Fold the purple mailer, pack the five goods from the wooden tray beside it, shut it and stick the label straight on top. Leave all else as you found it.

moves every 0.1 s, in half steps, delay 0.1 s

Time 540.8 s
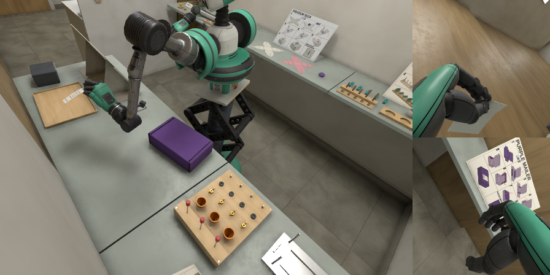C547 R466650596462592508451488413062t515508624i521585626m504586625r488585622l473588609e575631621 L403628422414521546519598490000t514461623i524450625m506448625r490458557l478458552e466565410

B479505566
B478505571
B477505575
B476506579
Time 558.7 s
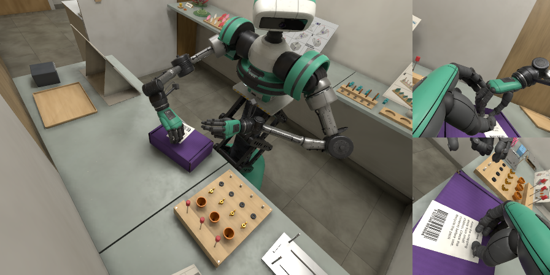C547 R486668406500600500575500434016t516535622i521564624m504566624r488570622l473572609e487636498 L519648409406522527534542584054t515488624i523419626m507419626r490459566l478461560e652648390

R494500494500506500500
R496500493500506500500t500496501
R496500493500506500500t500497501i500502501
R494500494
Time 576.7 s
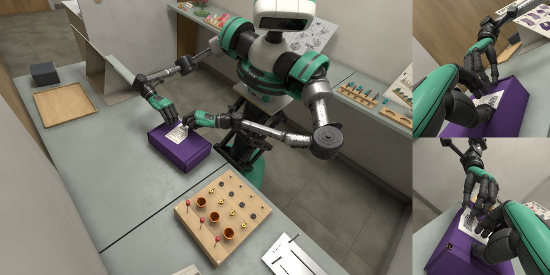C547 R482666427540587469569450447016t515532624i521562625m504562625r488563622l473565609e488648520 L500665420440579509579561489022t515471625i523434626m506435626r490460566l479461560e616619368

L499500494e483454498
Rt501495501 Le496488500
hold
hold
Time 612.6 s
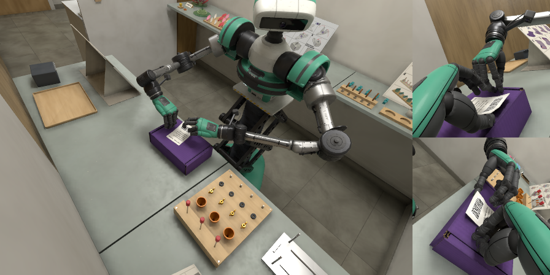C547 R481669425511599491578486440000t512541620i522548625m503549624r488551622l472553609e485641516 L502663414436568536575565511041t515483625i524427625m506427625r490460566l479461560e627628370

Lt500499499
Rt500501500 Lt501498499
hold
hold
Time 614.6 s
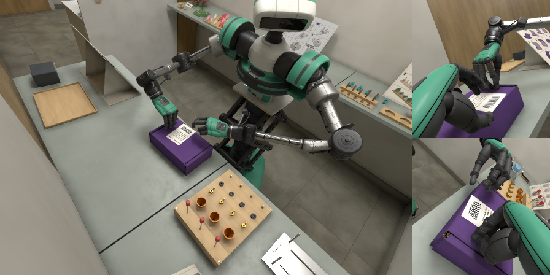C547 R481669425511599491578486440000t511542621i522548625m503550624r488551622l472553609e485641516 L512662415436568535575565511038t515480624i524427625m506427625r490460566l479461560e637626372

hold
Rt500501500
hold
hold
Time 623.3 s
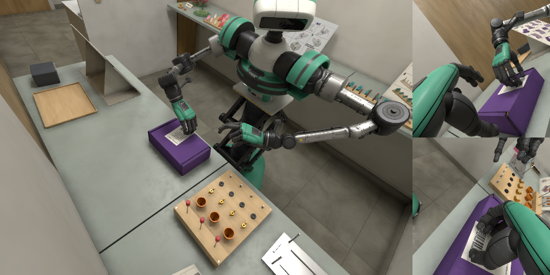C547 R499668420500600500575500434036t515521624i521572625m504573625r487573622l472575609e486642514 L540651392431571513569571486080t515501625i524406625m506406625r490460566l479461560e667603383

hold
R498480504t500496500i501504500m500503500r500503500l500503500
R496450509499504498500t500490500i501511500m500510500r500509500l500509500
R488430523495514496500t500485500i500515500m500514500r500513500l500514500
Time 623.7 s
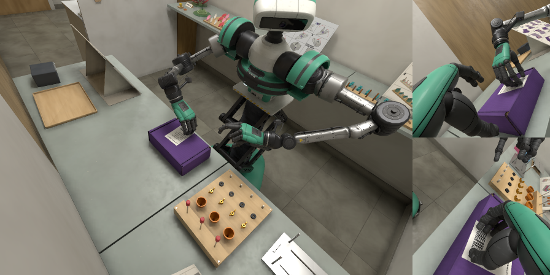C547 R499667421500600500575500434038t515521624i521573625m504573625r487573622l472576609e485642514 L540651392431571513570571486080t515501625i524406625m506406625r490460566l479461560e667603383

R480434542492524495500t500487500i500513500m500513500r500514500l501512500
R476438554491528493500
R474442555490530492500r500504500l500502499
R476446554490530492500
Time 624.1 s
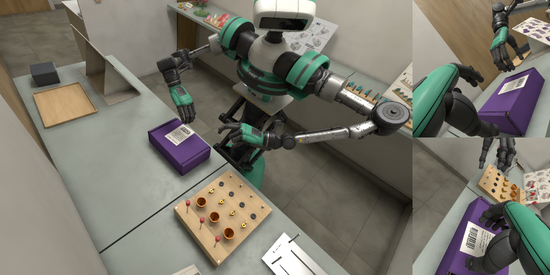C547 R495653428503600495565495424068t515506624i521589625m504589625r487589622l473590609e483639523 L540651392431571514569571486080t515501625i524406625m506406625r490460566l479461560e667603383

R475446552491530493500e498478575
R478444553491528493500
R478448550491526493500
R486468531495518496500
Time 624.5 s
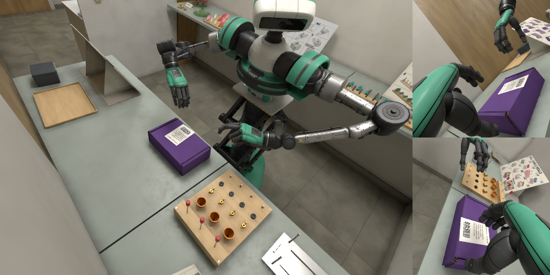C547 R490642438506599487546486412070t515504624i521589625m504589625r487590622l473588610e483635539 L540651392431571514569571486080t515501625i524406625m506406625r490460566l479461560e667603383

hold
hold
R499500498
hold
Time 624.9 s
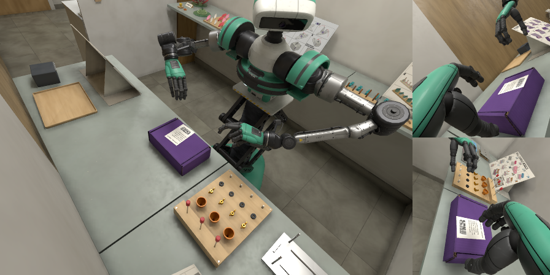C547 R488638442507599484539483409070t515504624i521589625m504589625r487590622l473588610e483633544 L540651392431571513570571486080t515501625i524406625m506406625r490460566l479461560e667603383

hold
hold
R499500503
hold
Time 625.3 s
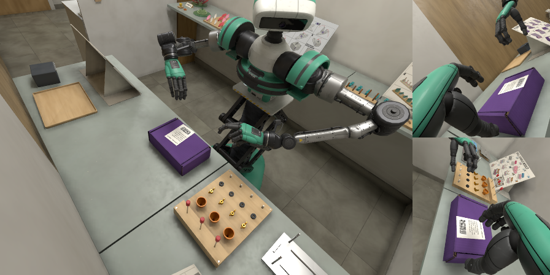C547 R488638442507599484539483409070t515504624i521589625m504589625r487590622l473588610e483633544 L540651392431571513570571486080t515501625i524406625m506406625r490460566l479461560e667603383

hold
hold
hold
hold
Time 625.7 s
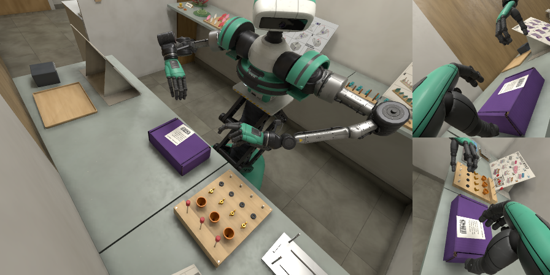C547 R488638443507599484539483409070t515504624i521589625m504589625r487590622l473588610e483633544 L540651392431571513570571486080t515501625i524406625m506406625r490460566l479461560e667603383

hold
hold
hold
hold
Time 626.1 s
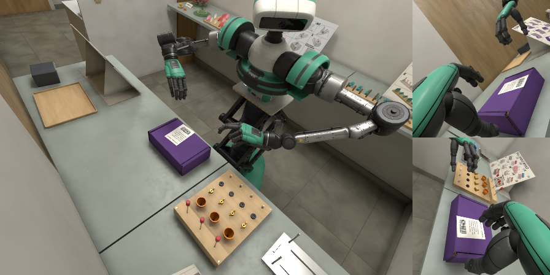C547 R488638443507599485539483409070t515504624i521589625m504589625r487590622l473588610e483633544 L540651392431571513570571486080t515501625i524406625m506406625r490460566l479461560e667603383

done
